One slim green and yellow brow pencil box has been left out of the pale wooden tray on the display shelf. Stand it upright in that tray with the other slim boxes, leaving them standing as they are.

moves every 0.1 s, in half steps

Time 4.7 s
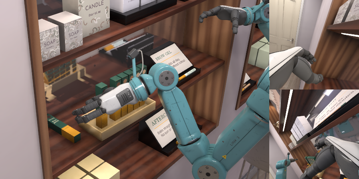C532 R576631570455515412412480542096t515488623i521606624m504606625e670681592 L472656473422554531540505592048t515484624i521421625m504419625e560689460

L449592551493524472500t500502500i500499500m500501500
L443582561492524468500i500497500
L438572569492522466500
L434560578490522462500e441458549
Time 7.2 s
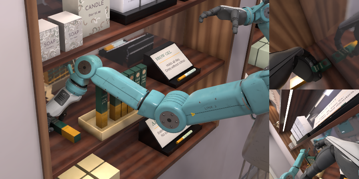C532 R576631570455515412412480542096t515488623i521606624m504606625e670681592 L446692508485594530564486576032t515478624i521431625m504430625e534661483

L500504500t500496500i500505500m500505500
Lt500496500i500505500m500505500
Lt500496500i500505500m500505500
Lt499500500i500505500m499500500
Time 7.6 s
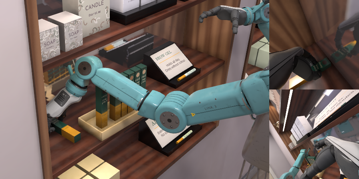C532 R576631570455515412412480542096t515488623i521606624m504606625e670681592 L446692508485594530564486576024t516475625i521436626m504435625e535661483

Lt500496499i500502499m500501499
Lt500489497i500505498m500502499
Lt501482495i500508497m501505498
hold
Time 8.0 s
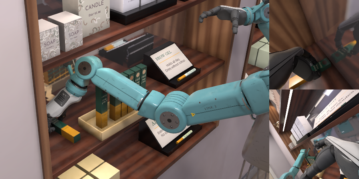C532 R576631570455515412412480542096t515488623i521606624m504606625e670681592 L446692508485594530564486576022t515473624i521437625m504435625e535661483

L500498500i499510497m500506498
L500492498502500502500
L502482494504500506500t502486496
L503472484509498514500
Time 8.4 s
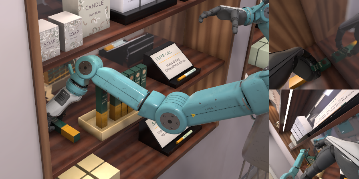C532 R575631570455515412412480542096t515488623i521606624m504606625e670681592 L446690507483593531564486576021t515472624i521437625m504436625e535662482

L505460476513496521500
L506452466516492529500
L508448462516490535500
L510450463514486539500
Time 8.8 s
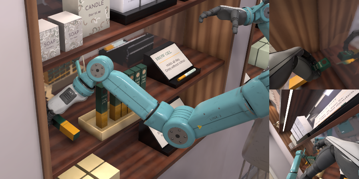C532 R576631570455515412412480542096t515488623i521606624m504606625e670681592 L446680501463584540562491578021t516472624i521437625m504436625e541672478

L514454471512484539500
L519460479510482540500
L523462485508480540500
L530464490508480540500e541534488
